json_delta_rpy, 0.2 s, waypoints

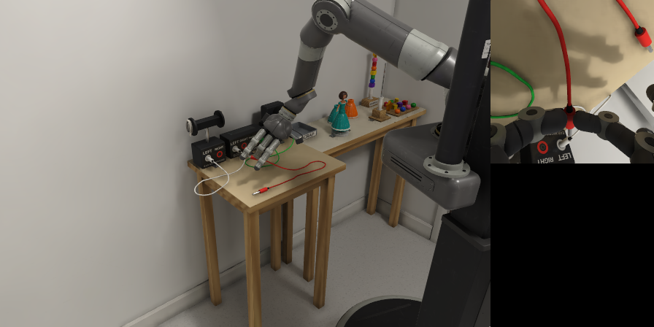R 547 386 65, 0 61 -79, -79 48 37, 5, tips 0 -18 159, 30 95 176, 0 11 160, -30 95 176. Camera -629 768 703, 85 -24 -47, -29 -96 -4

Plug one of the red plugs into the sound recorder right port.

{"arm": {"position": {"x": 16.4, "y": -6.3, "z": -0.1}, "rotation": {"roll": 0.3, "pitch": 2.5, "yaw": -8.5}, "grip": 0.00, "thumb": {"thumb_x": 0.0, "thumb_y": 23.2, "thumb_z": -17.6}, "index": {"index_x": 0.0, "index_y": -0.4, "index_z": 0.2}, "middle": {"middle_x": 0.0, "middle_y": -33.5, "middle_z": -26.8}, "ring": {"ring_x": 0.0, "ring_y": -0.4, "ring_z": 0.2}}}
